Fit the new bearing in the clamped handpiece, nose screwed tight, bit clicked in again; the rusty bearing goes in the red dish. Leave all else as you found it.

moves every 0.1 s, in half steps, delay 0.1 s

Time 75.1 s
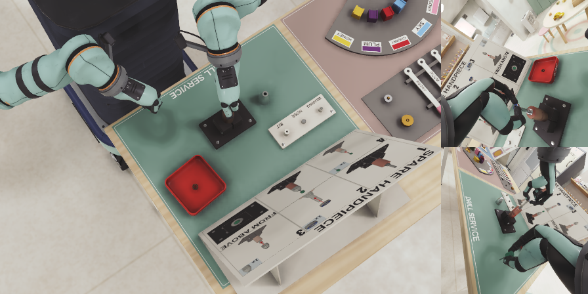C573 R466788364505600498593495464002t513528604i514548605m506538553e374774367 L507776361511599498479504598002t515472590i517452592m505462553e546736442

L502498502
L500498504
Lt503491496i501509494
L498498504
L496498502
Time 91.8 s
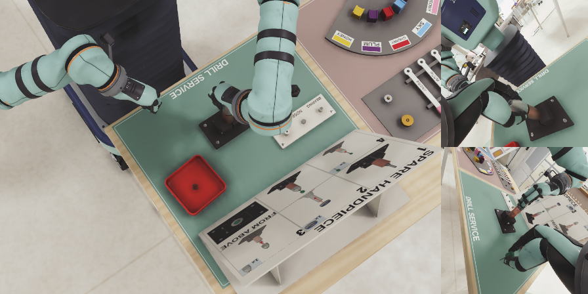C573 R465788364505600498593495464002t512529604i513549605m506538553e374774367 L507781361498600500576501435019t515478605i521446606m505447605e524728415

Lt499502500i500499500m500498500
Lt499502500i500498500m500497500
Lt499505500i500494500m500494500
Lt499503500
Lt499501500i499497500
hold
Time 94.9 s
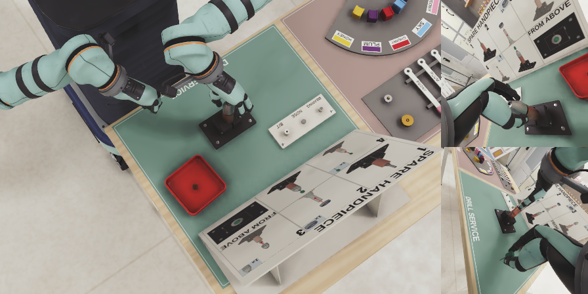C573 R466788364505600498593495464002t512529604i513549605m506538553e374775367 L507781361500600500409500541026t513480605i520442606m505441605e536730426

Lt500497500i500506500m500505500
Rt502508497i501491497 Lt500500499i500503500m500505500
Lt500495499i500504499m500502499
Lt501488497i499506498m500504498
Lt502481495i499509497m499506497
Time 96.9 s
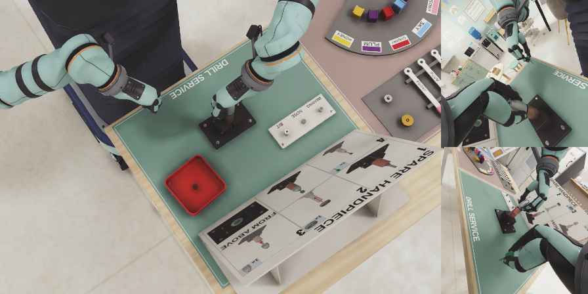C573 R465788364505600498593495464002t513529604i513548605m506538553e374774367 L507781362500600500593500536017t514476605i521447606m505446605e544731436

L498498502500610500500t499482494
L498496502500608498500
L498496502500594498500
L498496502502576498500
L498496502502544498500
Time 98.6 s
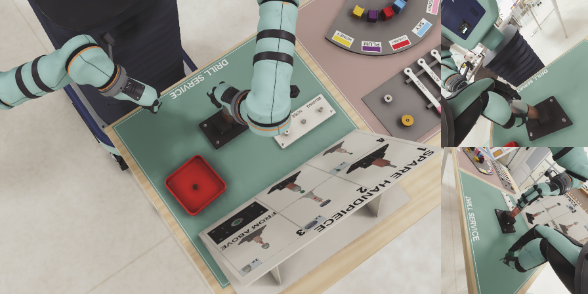C573 R465788364505600498593495464002t513529604i513548605m506538553e374774367 L507781361499600500576501435030t514482605i521439606m505440605e524727415

L500498504498496500500
L500498504500474500500
L500498504500446500500
L500498504500420500500
L502496504500400500500e573514571
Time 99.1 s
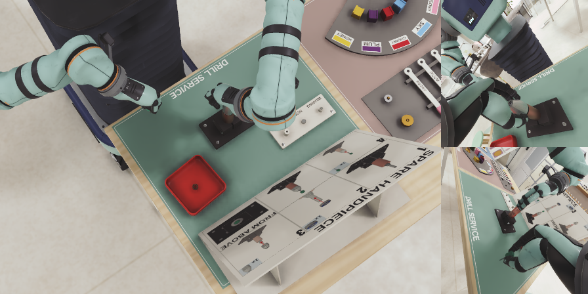C573 R465788364505600498593495464002t513529604i513548605m506538553e374774367 L507781361500600500591500460030t513482605i520439606m505440605e533730423

Rt500508498 L502496504500392502500
L500498502498392502500t499500500
L500498502498390502500
L500496502498390502500
L500496502498394500500
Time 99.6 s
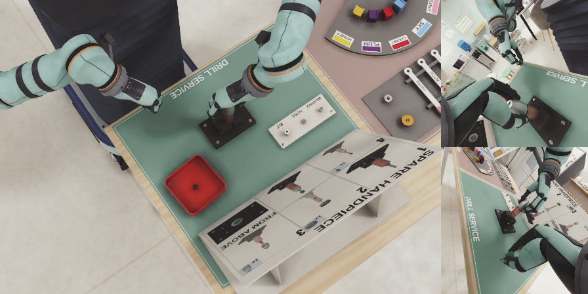C573 R466788364505600498593495464002t512528604i513548605m506538553e374774367 L507781361501600501582499558030t513482605i520439606m505440605e549729443

L498498504500396500500
L496498504498398502500
L496496502498398502500
L498496500498394500500
L500496500498390498500
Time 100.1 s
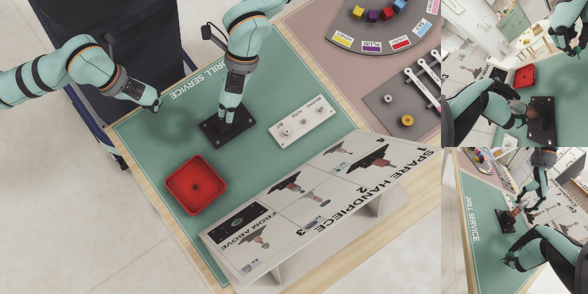C573 R466788364505600498593495464002t512528604i513548605m506538553e374774367 L507781362499600501497499600030t512482605i520439606m505440605e549727444

L500496500498388498500
L498496500500390498500e451500427
L498496500500404496500
L498494500500420496500
L498494502500450496500
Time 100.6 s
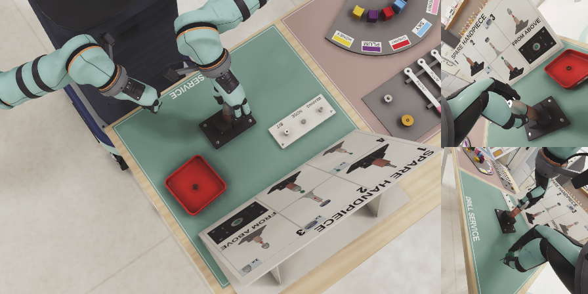C573 R465788364505600498593495464002t512528604i513548605m506538553e374775367 L507781361498600500416499554030t512482605i520439606m505440605e538727427

hold
hold
Lt500497500i500504500m500502500
L500496502500500500500t500494500i500507500m500505500
L500498502t500494500i500507500m500505500
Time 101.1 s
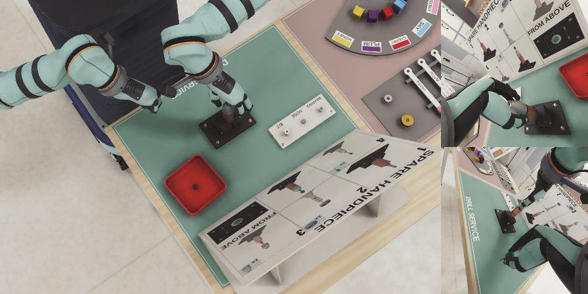C573 R466788364505600498593495464002t512528604i513548605m506538553e374775367 L507781361500600500409500541027t513481605i520441606m505441605e536726425

Lt500494500i500507500m500505500
Lt500500499i500503500m500505500
Lt500495499i499505499m500502499
Lt501488496i499508497m500505497
Lt502481494i498510496m500507496
Lt502481494
L500496504500520500500i498510496m500508497
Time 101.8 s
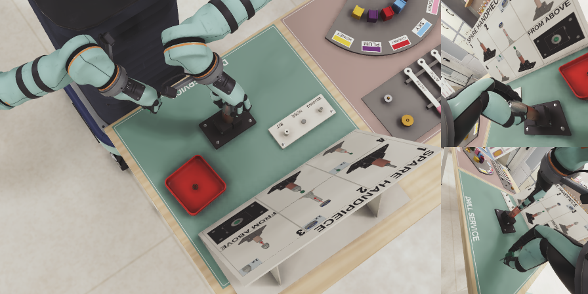C573 R465788364505600498593495464002t512528604i513548605m506538553e374775367 L507781361500600500409500541018t513477604i520447606m505445605e536727425

L500496504500548500500
L500498504500576500500
L500496504500598502500
L500496504500608502500e550496569
L500498502498610500500
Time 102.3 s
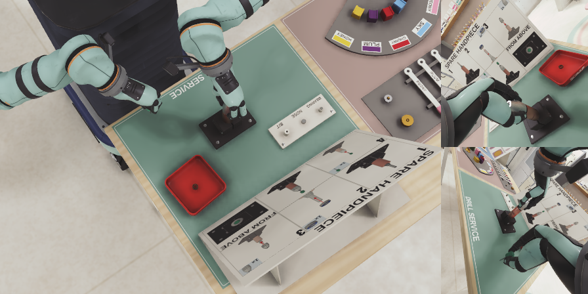C573 R466788364505600498593495464002t512528604i513548605m506538553e374775367 L507781361499600501451499587017t514476604i520447605m505445605e547729439

L500498502498612500500
L500498504500610502500
L502498502500606502500
L502496500498606502500t500483494i499510497
L502496500498606502500
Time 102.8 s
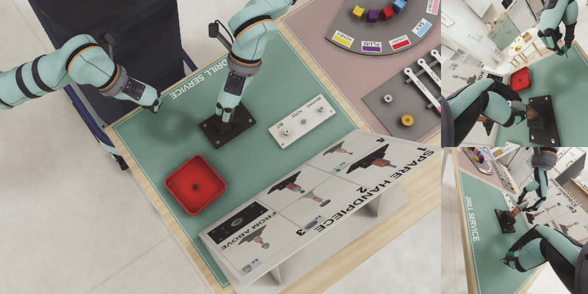C573 R466788364505600498593495464002t512528604i513548605m506538553e374775367 L507781362501600501550498587017t514476604i520447605m505446605e551725445

L500496500500608502500
L500496500500610502500
L498496500500610502500
L498496500500610502500t498484495i497510497
L496496500500608500500
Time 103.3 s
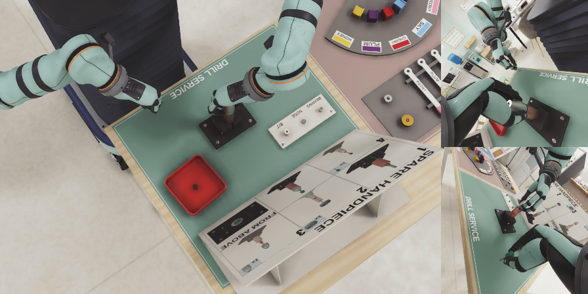C573 R466788364505600498593495464002t512528604i513548605m506538553e374775367 L507781362500600500600500502017t514475604i521447605m505445605e538729428

L496496500500598500500
L496496500500584498500t498485495i498509497m500507497
L496496500500556498500t499493498i499504499m500503499
Lt501500500i501500500m500499500
Lt500501500i500499500
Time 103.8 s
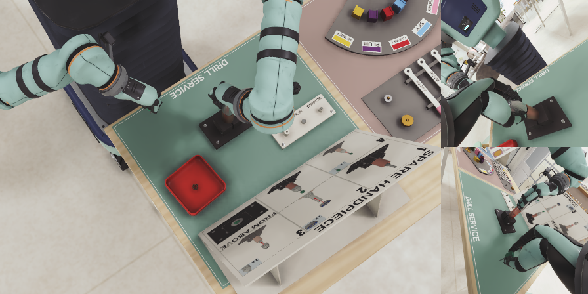C573 R466788364505600498593495464002t512528604i513548605m506538553e374775367 L507781362499600500576501436018t514476604i521446606m505445605e524727415

Lt499501500i500499500m500498500
Lt499502500i499498500m500498500
Lt499504500i500497500m500496500
Li500496500m500497500
hold
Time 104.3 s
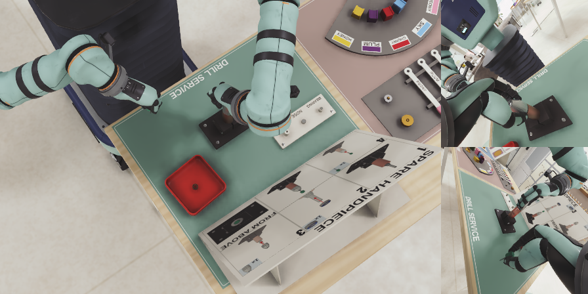C573 R465788364505600498593495464002t512528604i513548605m506538553e374775367 L507781361499600500576500435026t514480604i521443606m505441605e524727415

Lt499501500i499497499
Li499499499
L500496504500482500500t499500500
L500496504500454500500t499500500e534518527
L502498504500426500500
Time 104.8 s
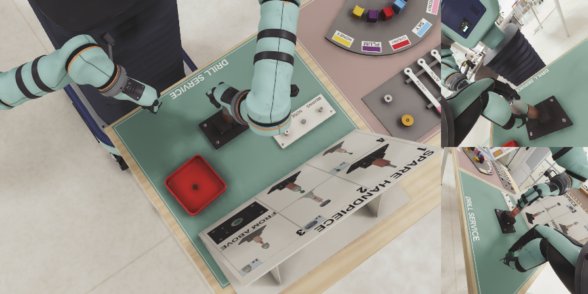C573 R465788364505600498593495464002t512528604i513548605m506538553e374775367 L507781361500600500583500443029t513482604i520440605m506440605e528728418

L502498504500404500500
L502498504498394502500
L500498504498392502500
L500496502500390502500
L500496502500390502500e548486567
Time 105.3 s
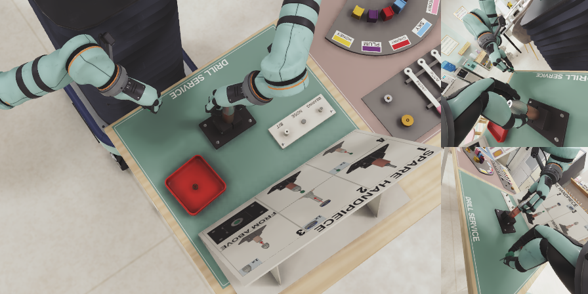C573 R466788364505600498593495464002t512528604i513548605m506538553e374775367 L507781361501600501594499533029t513482604i520440605m505440605e545733439

L500498502498390500500
L498496502498392500500
L496496504498392502500e509494515
L496496502498392502500
L498496500498390500500
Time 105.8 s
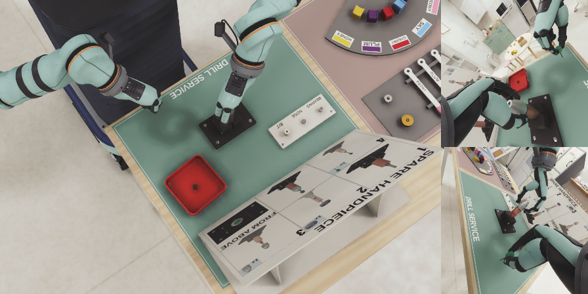C573 R466788364505600498593495464002t512528604i513548605m506538553e374774367 L507781362500600501520499598029t513482604i520440605m505440605e550729446

L500498500498390498500
L498496500498390498500
L498496500500390498500
L498496500500400496500
L498496502500418496500
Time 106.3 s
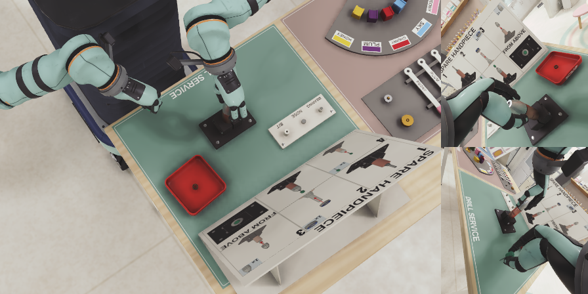C573 R466788364505600498593495464002t512528604i513548605m506538553e374775367 L507781361498600500426498567029t513482604i520440605m505440605e540733431

L500494502500448496500
L500494502500478496500
hold
Lt500499500m500501500
L500498502t500495500i500504500m500505500
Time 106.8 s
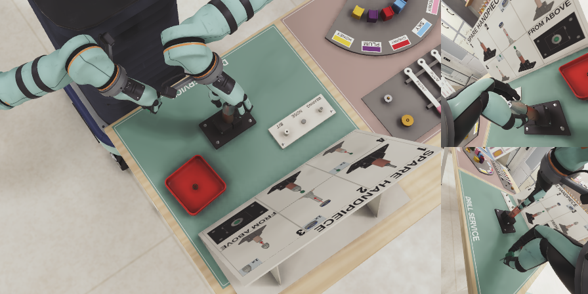C573 R465788364505600498593495464002t512528604i513548605m506538553e374775367 L507781361500600500408500540029t513482604i520440605m505440605e536731426

hold
Lt500495500i500504500m500505500
Lt500498500i500504500m500505500
Lt500501500i500504500m500500499
Li500504501m500499500
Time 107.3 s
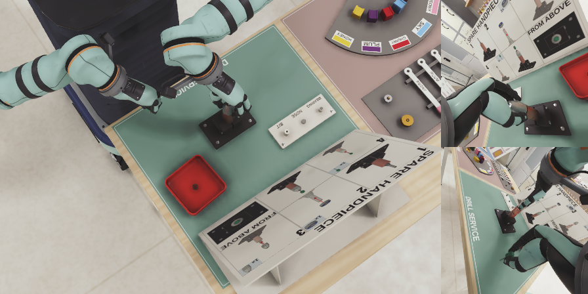C573 R465788364505600498593495464002t512528604i513548605m506538553e374775367 L507781361500600500408500540020t513478605i520445605m506445606e536731426

Lt500499499i500501500m500502499
Lt500491498i499502499m500505499
Lt501486497i499504498m500508498
Lt501487497i499505498
L500496502500520500500
L500498502500546502500m499507497
L500498502500572502500e539512550
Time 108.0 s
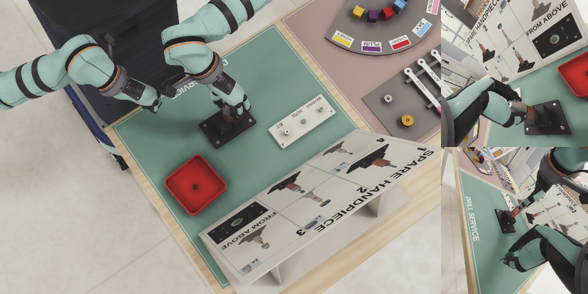C573 R465788364505600498593495464002t512528604i513548605m506538553e374775367 L507781361500600500414500550018t513476604i520447605m506445606e538733430

L500498502500594500500t501487496i499506498m499508497
L500498504498606500500t501485495m500508497
L500498502498610502500t500483495i499507498m500509497
L500498502500610502500
L500498502500610502500
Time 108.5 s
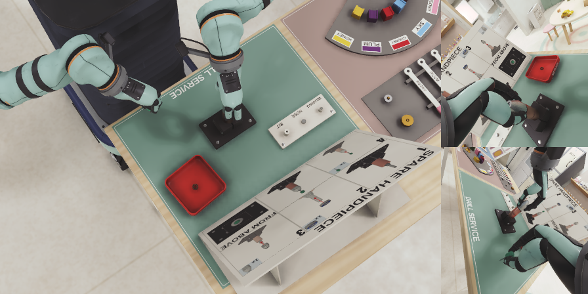C573 R466788364505600498593495464002t512528604i513548605m506538553e374775367 L507781362500600501489499599017t514476604i520447605m505446605e549731445

L500498502500610502500
L502498500498608502500
L500498500498606502500
L500498500500608502500
L498498500502610502500
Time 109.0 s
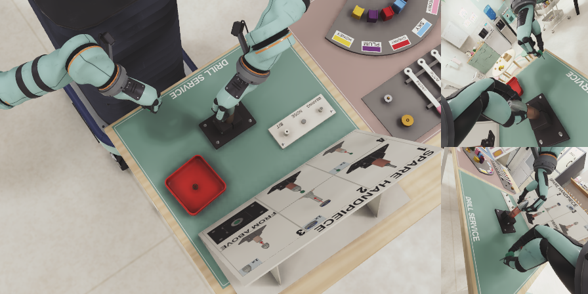C573 R465788364505600498593495464002t512528604i513548605m506538553e374775367 L507781362501600500580499560017t514476604i520446605m505446605e547731441

L498496500502610502500
Rt502509497 L498496500502610502500
L498496500500610500500
L496496500500598498500t498484495m500509496
L496496502500582498500
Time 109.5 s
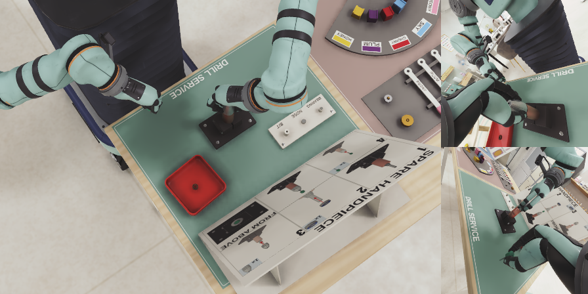C573 R466788364505600498593495464002t513529604i513548605m506538553e374775367 L507781361499600499593501462017t514476604i520446605m505446605e530729420

L498496502500554498500
L498496502500522498500
L498496502
hold
L500498502500500500500
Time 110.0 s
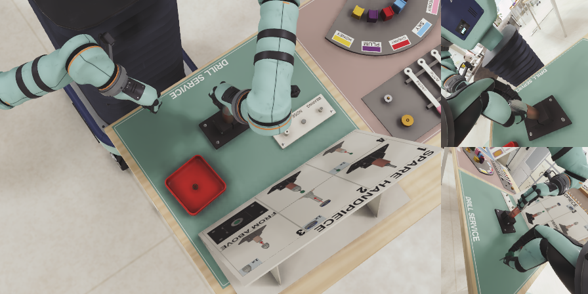C573 R466788364505600498593495464002t513529604i513548605m506538553e374775367 L507781361499600499576500435017t514476604i520446605m505446605e524728415

Lt497484495
hold
L498496502
hold
Lt499492498i499504499m500505498
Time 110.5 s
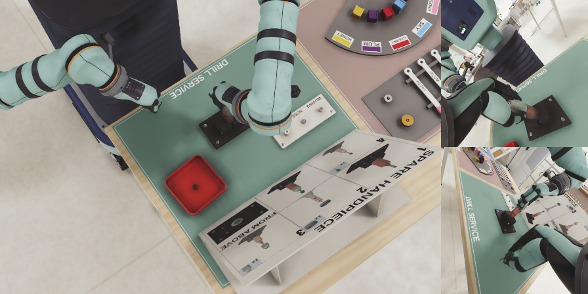C573 R466788364505600498593495464002t513529604i513548605m506538553e374775367 L507781362499600499576500435018t513476604i520446605m505445605e524728416

Lt501500500i500501500m500501500
Lt500501500i500499500m500499500
Lt500501500i500498500m500498500
Lt499502500i500498500m500498500
Lt499502500i500497500m500497500
Rt500508498 Lt499504500i500496500m500497500
Lt500503500i500498500m500497500
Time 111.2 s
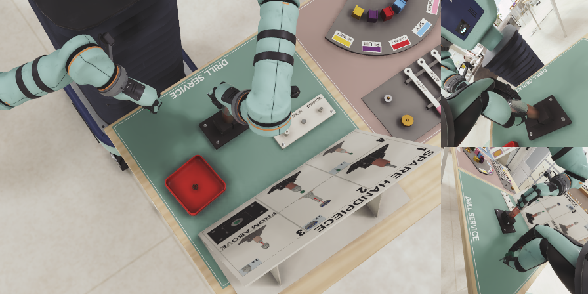C573 R465788364505600498593495464002t513529604i513548605m506538553e374775367 L507781361499600499576500435024t513479605i520442605m505442606e524728415

Lt500502500i500499500
hold
L500498504500486500500
L498498502502460500500i500499500
L498496502502432500500t499500500
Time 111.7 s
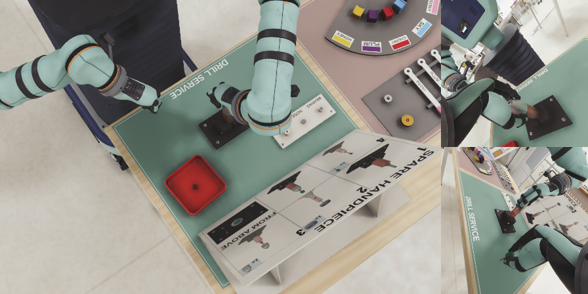C573 R465788364505600498593495464002t512528604i513548605m506538553e374775367 L507781361499600499579500438028t513481605i520441605m505440606e525728416

L500496504500408500500
L502498504498394500500
L502496504498390502500
L500496504500390502500e559502580
L500496502500392502500
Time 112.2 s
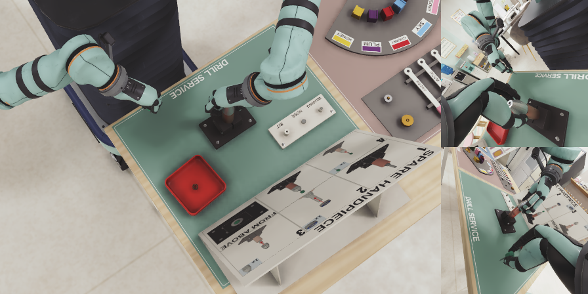C573 R466788364505600498593495464002t512528604i513548605m506538553e374775367 L507782361501600501596499529029t512481605i520440605m505440606e545732438

L500498502498392500500
L498498502498394502500
L496496504498396502500
L498496504498394500500
L498496500498392500500
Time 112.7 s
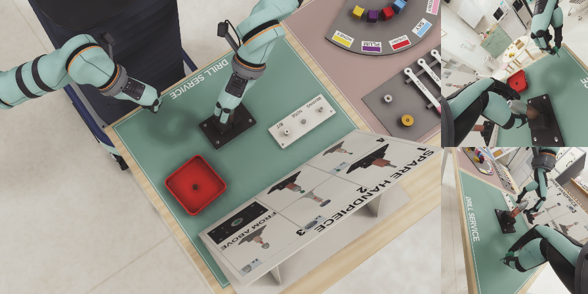C573 R466788364505600498593495464002t512528604i513548605m506538553e374774367 L507782362500600502526499597029t512481605i520440605m505440606e551728446

L498496498498390500500
L500496500498390498500
L498496500498390498500
L498496500500398498500
L498494502500412496500
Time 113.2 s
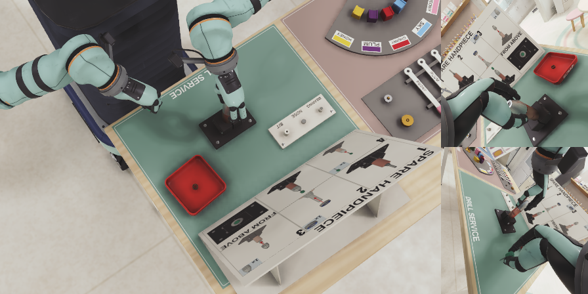C573 R466788364505600498593495464002t512528604i513548605m506538553e374774367 L507782361498600500430499571029t512481605i520440605m505440606e541732432

L498494502500436496500
L500496502502470496500
hold
hold
Lt500495500i500505500m500506500
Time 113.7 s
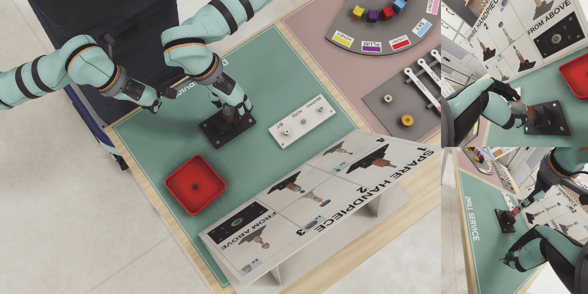C573 R465788364505600498593495464002t512528604i513548605m506538553e374774367 L507781361500600500408500540029t512481605i520440605m505440606e536730426

hold
Lt500495500i500505500m500506500
Lt501500500i500506500m500506500
Lt500501500i500506500m500501499
Li499504500
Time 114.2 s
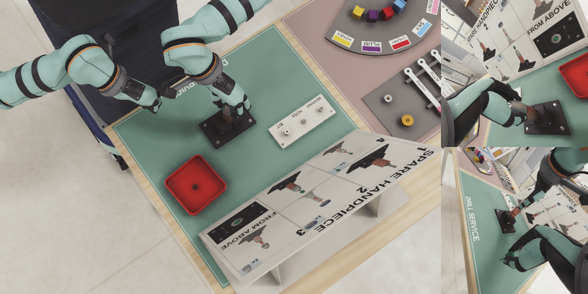C573 R465788364505600498593495464002t512528604i513548605m506538553e374774367 L507781361500600500408500540021t513479605i521446606m505445607e536730426

Lt501491498i499502499m500505498
Lt501485496i499504498m500508497
L498496504500512500500t501485496i499505498
L498498504500538500500i499506498
L500498502498564502500m500508497
L500498504500588502500t500486496i499507498m500509497e548508561
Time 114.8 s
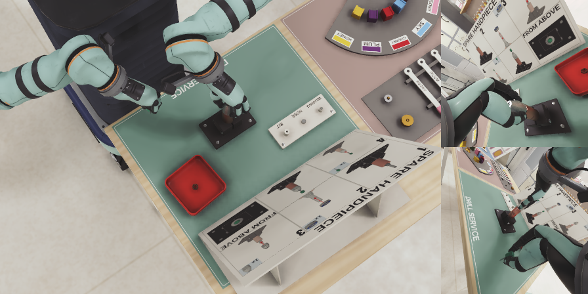C573 R465788364505600498593495464002t512528604i513548605m506538553e374774367 L507782361500600500418500558018t513476604i520447605m505445606e540733431

L500498504500604500500t501484496m499510497
L500498502498610500500t501483494i498508497m499511496
L500498502498610502500
L500498504500610502500
L502498502500610502500t500483495i499507498
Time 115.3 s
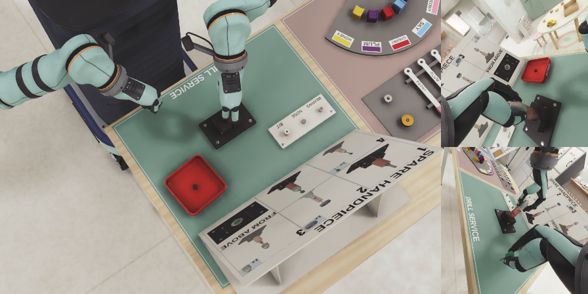C573 R466788364505600498593495464002t512528604i513548605m506538553e374775367 L507782362500600501503499600017t514476604i520448605m505446606e550729446

L502498500500608502500
L502498500500608502500
L502498500498608502500
L500496498500610502500t498483495
L500496498500610502500
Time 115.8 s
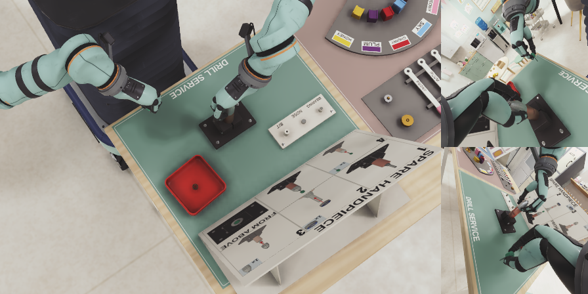C573 R465788364505600498593495464002t512528604i513548605m506538553e374775367 L507782362501600500588499548017t515476604i520447605m505446605e546731438

L498498500500610502500
L498498500500608500500
L498496500500602498500t497482494m500509496
L498496500500590498500
L498496500502564498500t498490497i499505498m500505498
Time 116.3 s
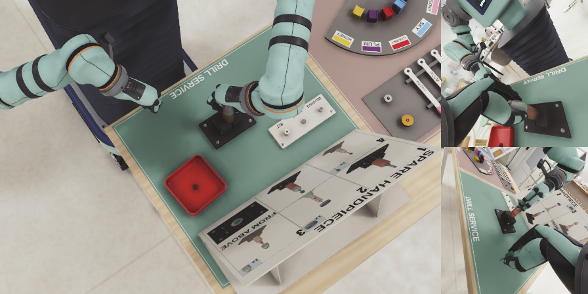C573 R466788364505600498593495464002t512528604i513548605m506538553e374775367 L507782362499600499588500452017t514476604i520447605m505447605e527728418

L498496500502530498500t500499500i500501500m500501500
L498496502500508498500t500501500i500499500m500499500
L498496502t500502500i500499500m500499500
Lt500502500i500498500m500498500
Lt500503500i500498500m500498500
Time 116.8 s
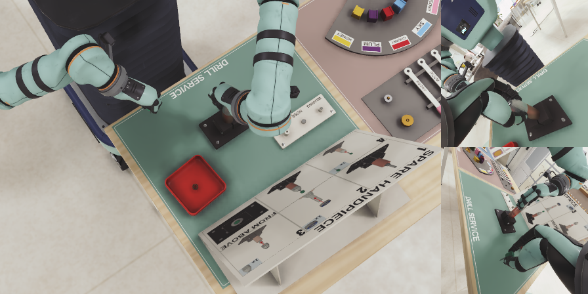C573 R466788364505600498593495464002t512528604i513548605m506538553e374775367 L507782361499600500576500435021t515478605i521444606m505445606e524727415

Lt499505500i499495500m500494500
Lt499503500
hold
Lt499500500
L500496504500488500500t499500500
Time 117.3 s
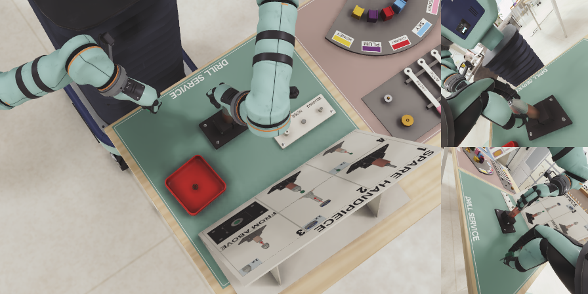C573 R465788364505600498593495464002t512528604i513548605m506538553e374775367 L507782361500600500576500435030t514482605i520439606m505439606e523727415

L498498504500462500500
L500498504500436500500e548524543
L502498504500412500500
L502498502500396502500
L502496502498390502500
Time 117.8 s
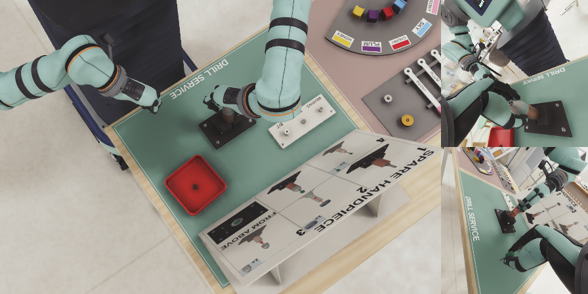C573 R465788364505600498593495464002t512528604i513548605m506538553e374775367 L507782361501600501599499485031t513482605i520439606m505439606e538733429

L502498502498390502500
L500498502498390502500
L500496502500390502500
L500498504500392502500
L500498504498392500500
